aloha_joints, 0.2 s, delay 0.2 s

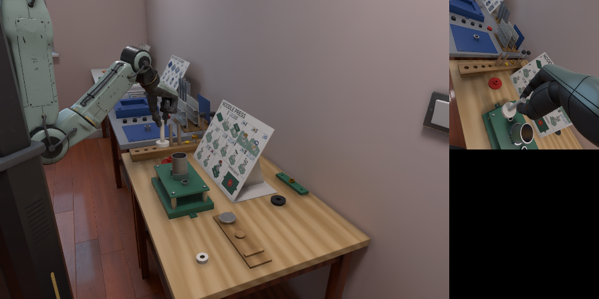R joints 23 -11 139 9 -92 -11, 438 -98 1026, 1 1 -100, 99 -15 1, 2, tips 20 41 148, 21 70 150, 8 54 76, -13 52 67. Torso joints 765. Base. Camera -500 -677 1397, 86 31 -40, 35 -94 3
[0.404, -0.188, 2.428, 0.155, -1.604, -0.190, 0.02, 0.020, 0.041, 0.148, 0.021, 0.070, 0.150, 0.008, 0.054, 0.076, -0.013, 0.052, 0.067, 0.765, 0.000, 0.000, 0.000]

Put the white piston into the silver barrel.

[0.726, -0.099, 2.419, 0.414, -1.782, -0.514, 0.00, 0.021, 0.051, 0.145, 0.023, 0.059, 0.147, 0.008, 0.054, 0.076, -0.013, 0.051, 0.068, 0.765, 0.000, 0.000, 0.000]
